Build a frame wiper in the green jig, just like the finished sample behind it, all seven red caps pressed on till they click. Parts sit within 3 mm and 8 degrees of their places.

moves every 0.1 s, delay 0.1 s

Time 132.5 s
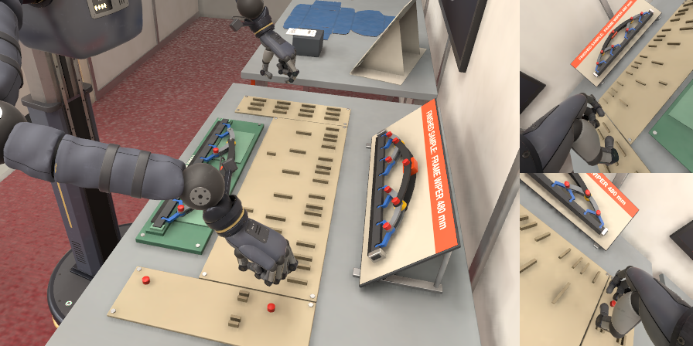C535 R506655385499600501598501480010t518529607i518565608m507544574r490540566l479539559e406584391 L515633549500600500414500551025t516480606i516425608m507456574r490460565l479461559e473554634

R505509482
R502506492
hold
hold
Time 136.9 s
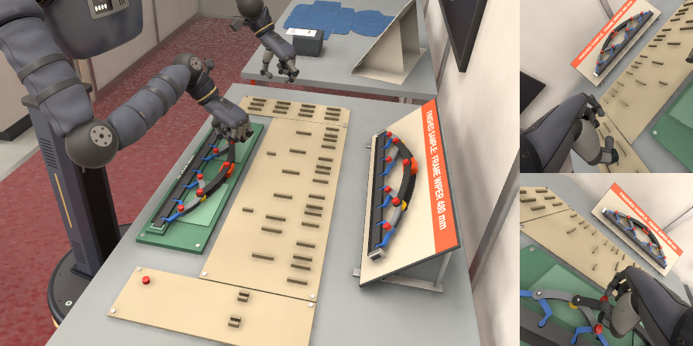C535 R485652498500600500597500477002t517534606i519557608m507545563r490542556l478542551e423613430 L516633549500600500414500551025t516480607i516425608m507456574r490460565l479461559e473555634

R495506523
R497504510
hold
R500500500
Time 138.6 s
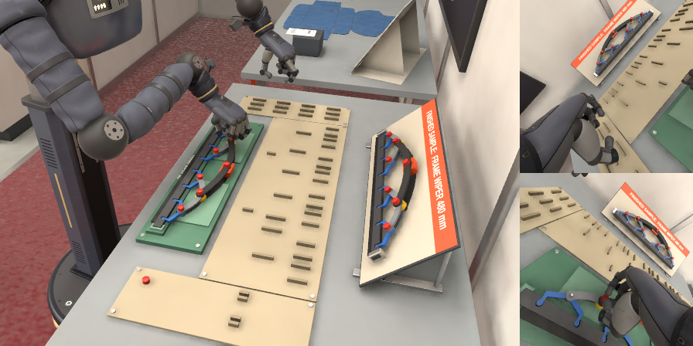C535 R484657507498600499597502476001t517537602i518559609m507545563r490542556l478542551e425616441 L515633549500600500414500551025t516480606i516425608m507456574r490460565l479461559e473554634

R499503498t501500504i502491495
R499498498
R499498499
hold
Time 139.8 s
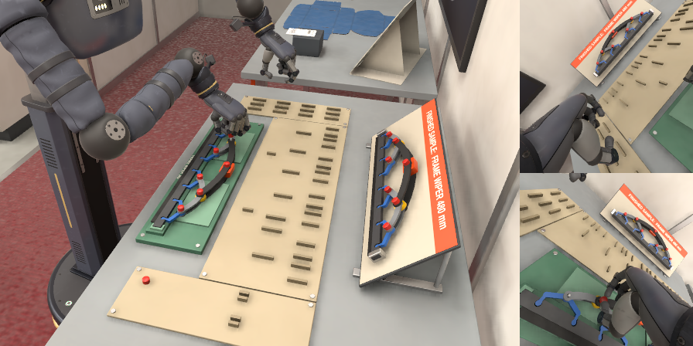C535 R484654507497600499597503476002t518533608i519556608m507545563r490543556l478542551e426615441 L515633549500600500414500551025t516480606i516425608m507456574r490460565l479461559e473555634

hold
hold
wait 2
R501502500500500502500t501511493i501492495
R501504499500500504500t501513492i501490494
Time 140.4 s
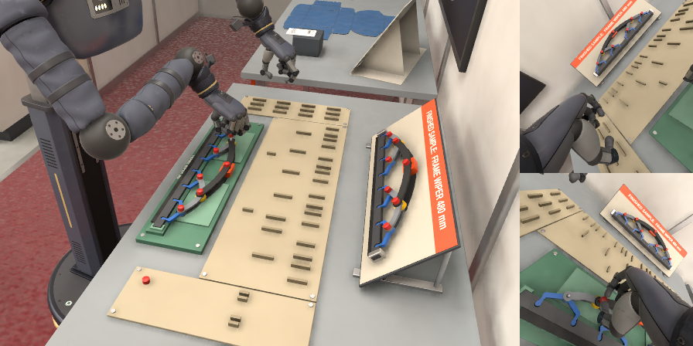C535 R484654507497600499597503476002t518533608i519556608m507545563r490543556l478542551e426615441 L515633549500600500414500551025t516480607i516425608m507456574r490460565l479461559e473555634

R501505499t502514492
R500505500e502499499
R500507500
R500510500
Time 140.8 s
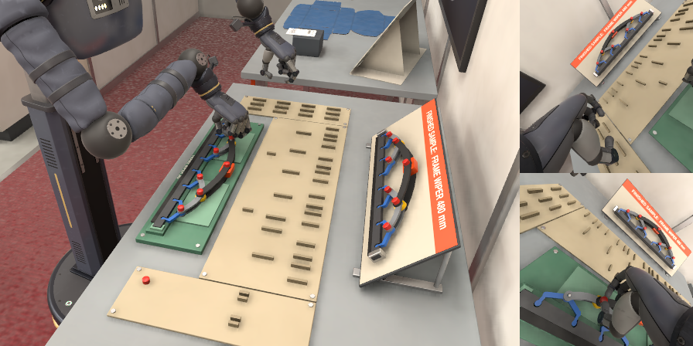C535 R484656507494600499597506476002t517533607i518556608m507545563r490543556l478542551e427615441 L515633549500600500414500551025t516480606i516425608m507456574r490460565l479461559e473555634

R499512499
R499514500t503512495i503488494
R500513500
R500510500499500501500
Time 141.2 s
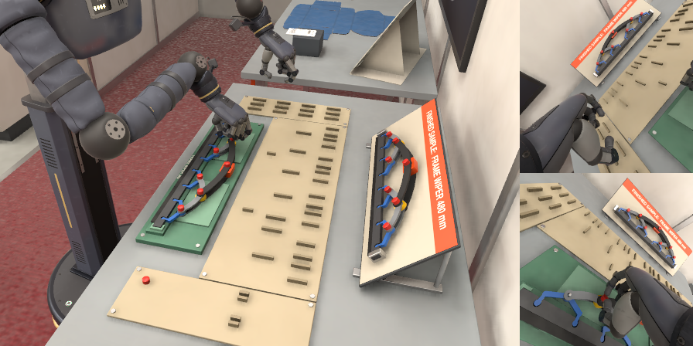C535 R484657507494600499597505476000t517537602i524558609m507545563r490543556l478542551e426615441 L515633549501600500414500551025t516480606i516425608m507456574r490460565l479461559e473555634

R500504500t502509499
R500497500
R500497499
R499498499
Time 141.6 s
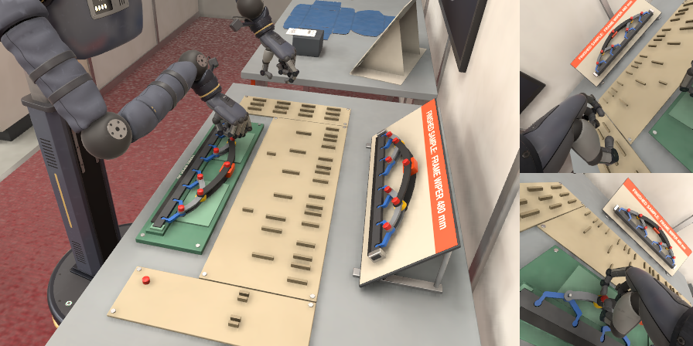C535 R484656507493600498597506476000t515538604i528556609m507545563r490543556l478542551e426615441 L516633549500600500414500551025t516480606i516425608m507456574r490460565l479461559e473555634

Rt503506498i493492494
Rt503503500i492495496
Rt503502500
Rt503504499i498491494
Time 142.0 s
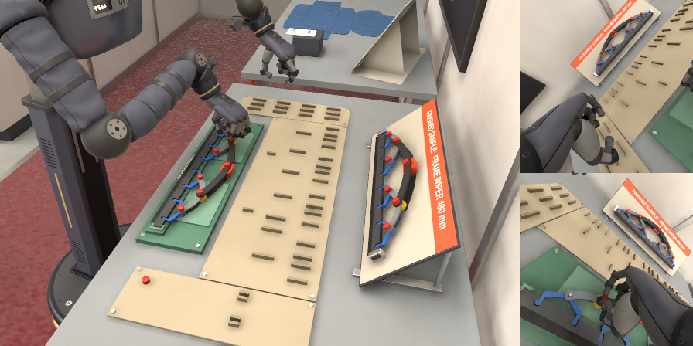C535 R484656507494600498597506476000t516536605i520558610m507545563r490543556l478542551e427615441 L515633549500600500414500551025t516480606i516425608m507456574r490460565l479461559e473555634

R500498499t501503499i500493496
R500492499m500500502r500499502l501499502
R500490501497500494500m500499503r500499503
R497494502491500483500m500499504l501499503
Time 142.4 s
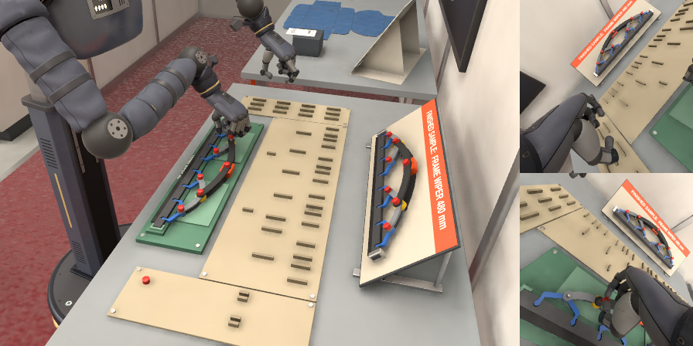C535 R484654506494600497597505476001t516535606i518557609m507545564r490542557l478541552e427615441 L516633549500600500414500551025t516480606i516425608m507456574r490460565l479461559e473555634

R495500503488499476500e498501502
R494503503487499475500e499502504
R496503502489500478500e499503506
R497502501492500484500
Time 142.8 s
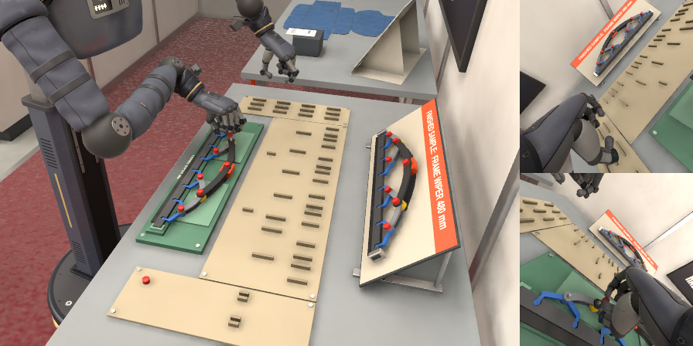C535 R483653507528594481593468479001t516534606i518557609m507544567r490542559l479540554e426616442 L515633549500600500414500551025t516480606i516425608m507456574r490460565l479461559e473555634

R499502501495499491500
hold
hold
hold
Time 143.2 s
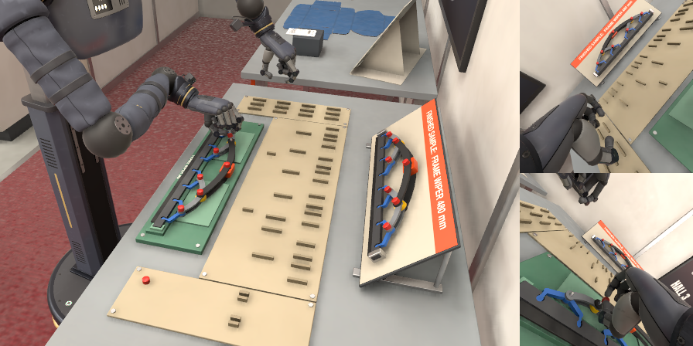C535 R484654507539589475588456482001t517534606i518557609m507544567r490542559l479540554e426616444 L516633549500600500414500551025t516480606i516425608m507456574r490460565l479461559e473555634

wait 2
R501500500504500503500t500504498m500500501r500500501l500500501
R502500499507500507500r500499502
R502501499508500509500m500500502
R502501499508500508500l501500501
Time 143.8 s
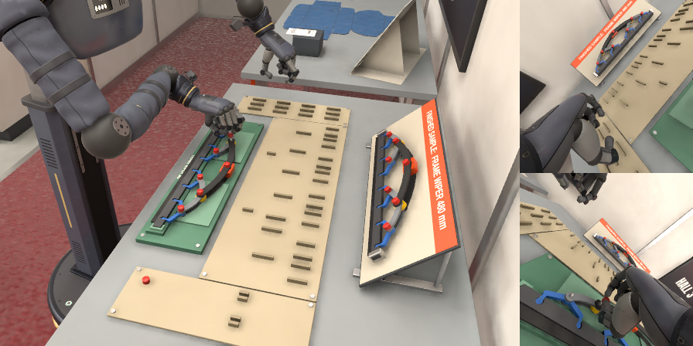C535 R484654507534592480590462480001t516534606i518557609m507544567r490542560l478540554e426616443 L516633549500600500414500551025t516480607i516425608m507456574r490460565l479461559e473555634

R501502500505499505500
R500503500
R500505500
R500506500t500503499i501496498
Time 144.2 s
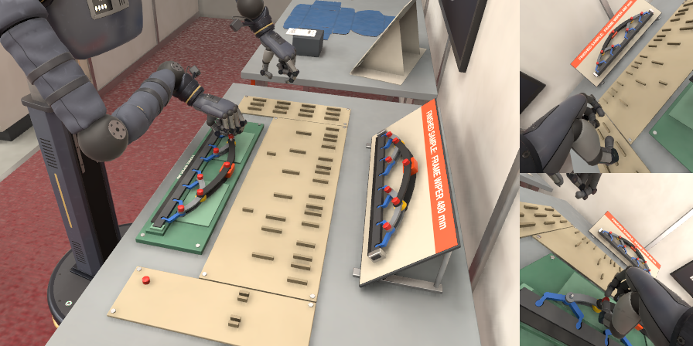C535 R484655507527596487593471478001t516534606i518557609m507544569r490541561l479540555e424617441 L516633549500600500414500551025t516480606i516425608m507456574r490460565l479461559e473555634

Rt500501499i500499499
Rt500499500i500501500
Rt500497501i500502500
Rt500495502i500504500
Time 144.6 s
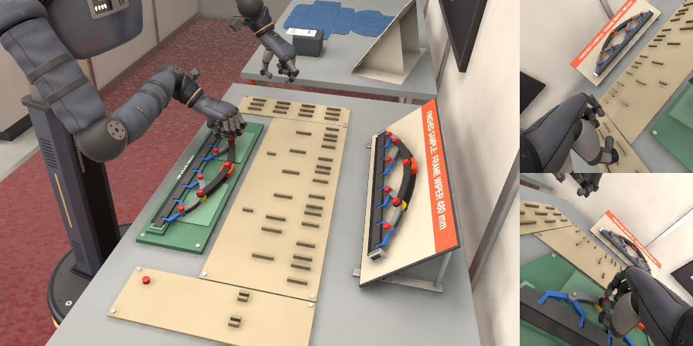C535 R484656508527596487593471478001t516534606i518558609m507544569r490541561l479540555e424617441 L516633549500600500414500551025t516480606i516425608m507456574r490460565l479461559e473555634

Rt500494502i499505500
Rt500493500i499506499m500500502r500500502l500500502
Rt500493501i499503499m500500504
Rt501494501r500500502
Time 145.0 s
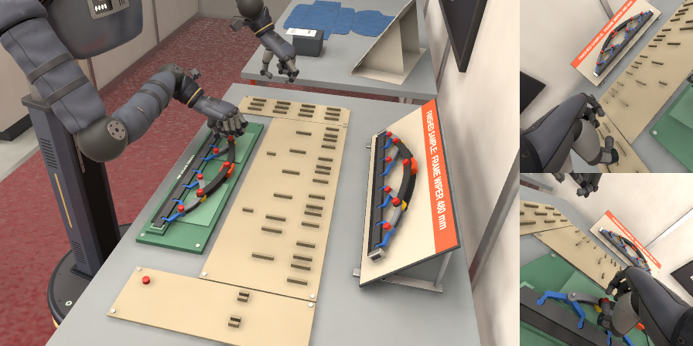C535 R484656507527596487593471478007t517531606i518563609m507544569r490541561l479540556e424617441 L516633549500600500414500551025t516480606i516425608m507456574r490460565l479461559e473555634

Rt501495501i500500499m499500503r500500502l500500502
R499501500501500503500t501495501r500500502
R500501497507501515500r500500502e503496494
R501501495513500526500t500495502i501496500m500500501r500499502l501499501
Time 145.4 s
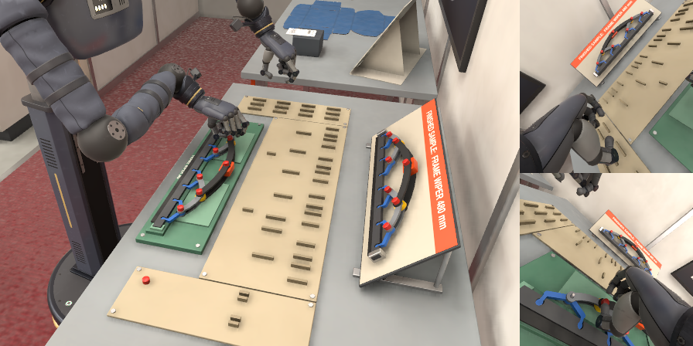C535 R484656507525596488594473478011t517528605i518564608m506544573r490541564l478540558e424617441 L516633549500600500414500551025t516480606i516425608m507456574r490460565l479461559e473555634

R500501496510500519500t499496502i501495500
R499501498504500507500
Rt499499500i500495500
Ri500495500
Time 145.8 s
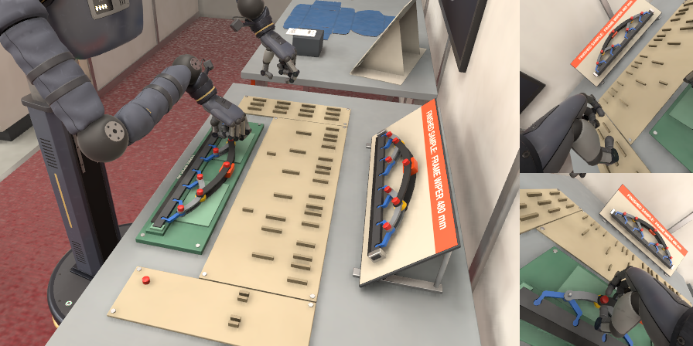C535 R484657506500600500597500476012t517525607i518560608m506543574r490540566l479539559e425615439 L516633549500600500414500551025t516480606i516425608m507456574r490460565l479461559e473555634

Ri500495500
Rt500501500i500499500
Rt500504499i501498498m500500499r500500499
Rt500507498i501494496m500500497r500500497l500500498
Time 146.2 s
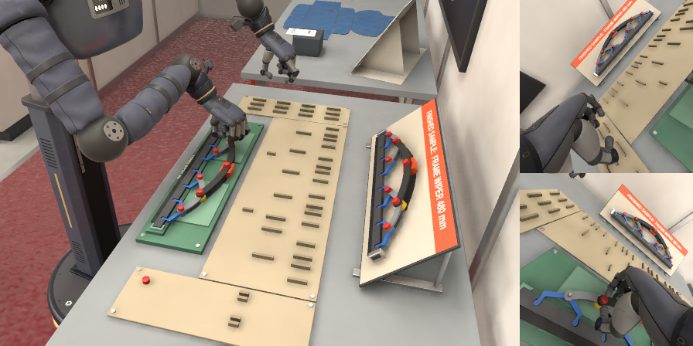C535 R484657506500600500597500476010t517525606i518556608m506543574r490540566l479539559e425615439 L516633549500600500414500551025t516480606i516425608m507456574r490460565l479461559e473555634

Rt501510496i502491494
R499501501m500500497r500500497l501500497
R499504501t501509497i502489495m500500497r500500497
R499508500m500500497l501501498
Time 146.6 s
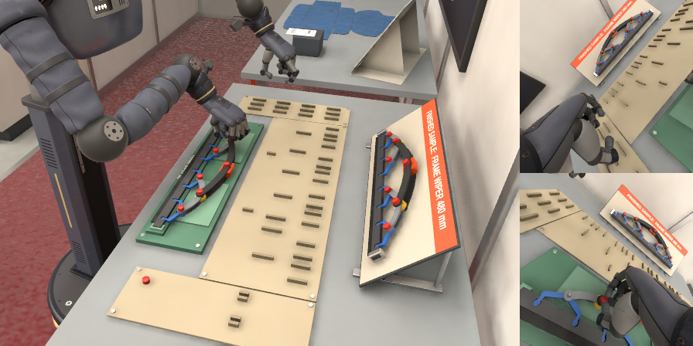C535 R484657506500600500597500476003t518532605i519556607m506543571r490540563l479539557e425615439 L516633549500600500414500551025t516480606i516425608m507456574r490460565l479461559e473555634

R499512500m500500497r500500497l500500498
R500515500t501506497i502487493m500500497l500500498
R500516500m500500497r500501497l500500498
R500514499
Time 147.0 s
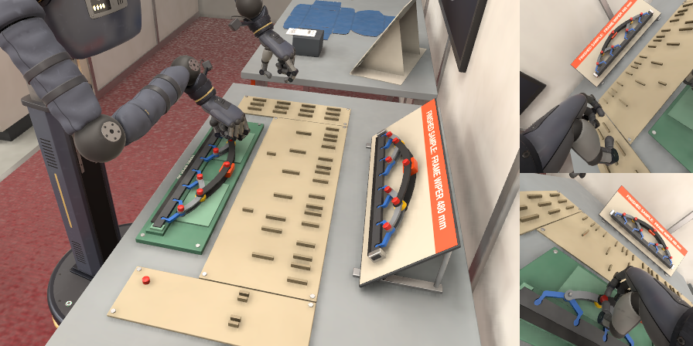C535 R484658507502600501597499476002t517534604i518557608m506544567r490540560l479539554e424616439 L515633549501600500414501551025t516480606i516425608m507456574r490460565l479461559e473555634

R500506499m500500497r500501498l500501498e502499499
R500498499
R500497499m500501498r500501498
hold
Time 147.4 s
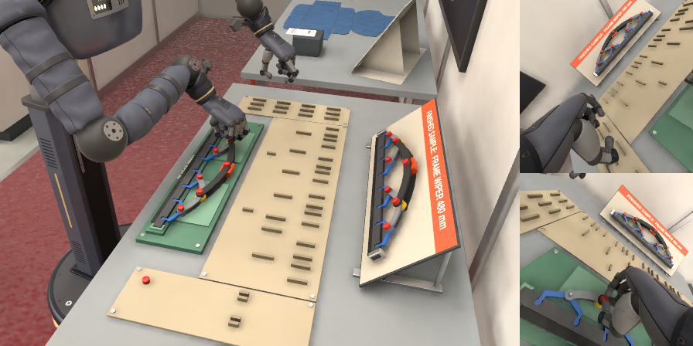C535 R484657507500600500597500476002t517534606i518557609m506544564r490541558l479540552e425615438 L516633549500600500414500551025t516480607i516425608m507456574r490460565l479461559e473555634

Rt501507495l500501499
Rm500501500r499501499
hold
hold
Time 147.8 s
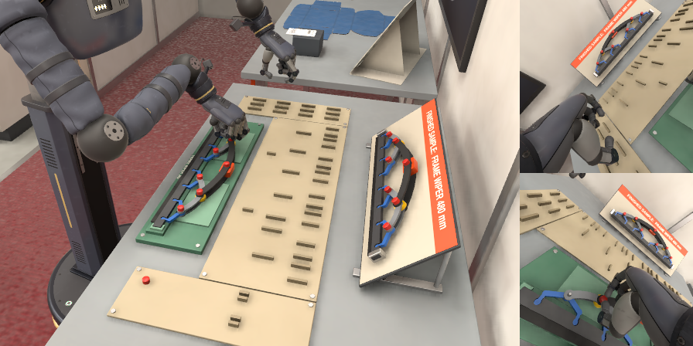C535 R483657506500600500597500476002t518533606i518556609m506545563r490542556l478541551e426615438 L515633549500600500414500551025t516480606i516425608m507456574r490460565l479461559e473555634

hold
Rt501505497i502491495r500501500
R500500500t500502499i500497499r500501500
Rt500499500i500501500r500499500
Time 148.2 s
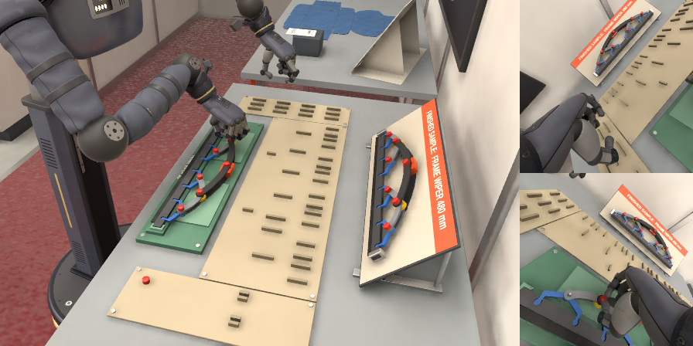C535 R484657506500600500597500476002t518533606i518556609m506545563r490542556l478542551e426615438 L516633549500600500414500551025t516480606i516425608m507456574r490460565l479461559e473555634

Rt500497500i500502500r500499500
Rt500495501i499504500
Rt500495500i499506500
Ri499507499m500499505r500498503l500499501
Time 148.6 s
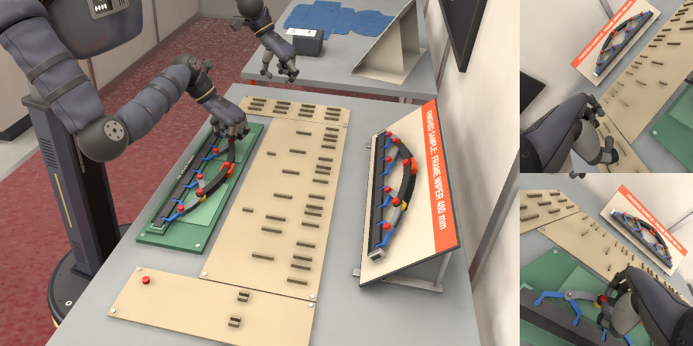C535 R484657506500600500597500476006t518531607i518558609m506545563r490542556l478542551e426615438 L516633549500600500414500551025t516480607i516425608m507456574r490460565l479461559e473555634

Rt500500499m500499506r500499506l501498505
Rm500500506r500499505l500499504
Rt500501500m500500506l500499503
Rm500499505r500500502l501498503
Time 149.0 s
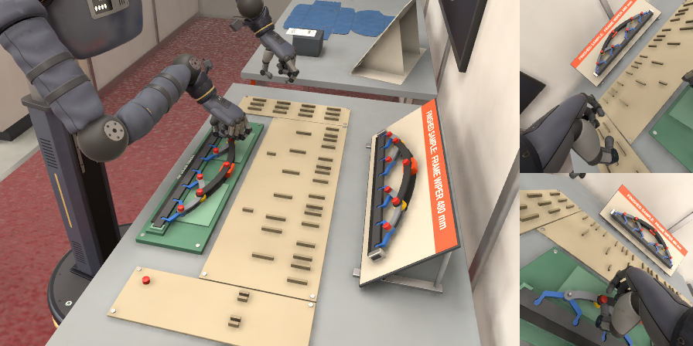C535 R484657506500600500597500476011t518528606i517565608m506544568r490540561l478540555e426615438 L515633549500600500414500551025t516480606i516425608m507456574r490460565l479461559e473555634

Rm500499504r500500502l501499503
R500498500r500500502
R500493500r500500502
R499489496r500500502l500500501
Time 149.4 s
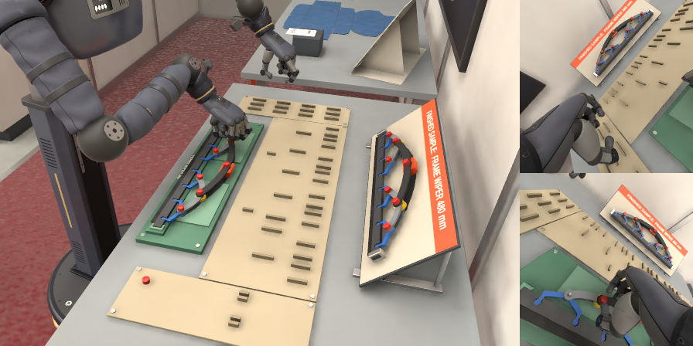C535 R484657506500600500597500476011t518529606i517566608m506543574r490540564l479539558e426615438 L515633549500600500414500551025t516480606i516425608m507456574r490460565l479461559e473555634

R494488479500499500500r500500502l500500501
R488488461l500500501e485492461
R484492447500498500500e476488450
R482496441500498500500e468485446
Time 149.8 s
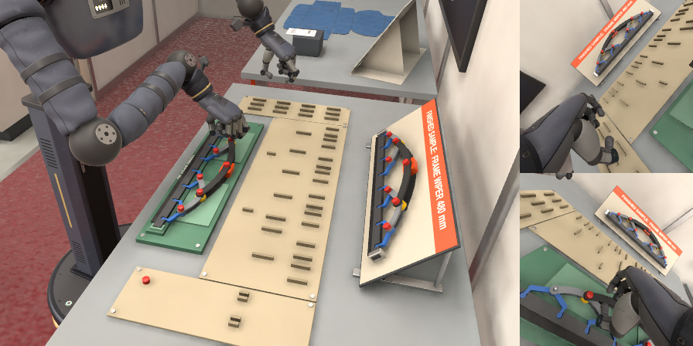C535 R481652498500600500597500477011t518529606i517566608m506543574r490540566l478539559e423613430 L516633550500600500414500551025t516480606i516425608m507456574r490460565l479461559e473555634

R482498440500498501500e462481446
R482499440500498501500e459476449
R482501440500498500500e455472453
R481502440500497500500e453468458
